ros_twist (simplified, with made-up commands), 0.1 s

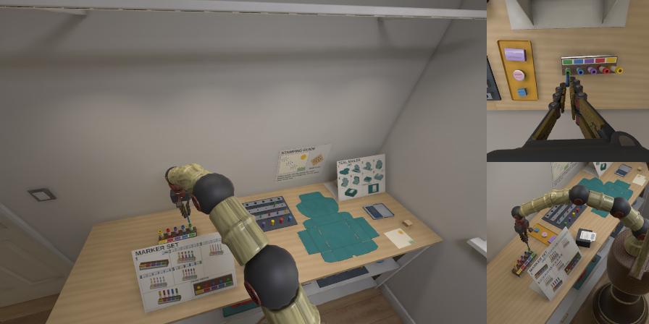R 743 241 200, 0 0 -100, 9 100 0, 7. Base. Camera 63 165 1015, 75 -28 -60, -35 -94 0

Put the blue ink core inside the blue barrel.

twist: {linear: {x: 0.003, y: 0.114, z: 0.006}, angular: {x: 0.00, y: 0.00, z: 0.00}}
gripper: {position: 0.005}
cmd_vel: {linear: {x: 0.000, y: 0.000}, angular: {z: 0.00}}
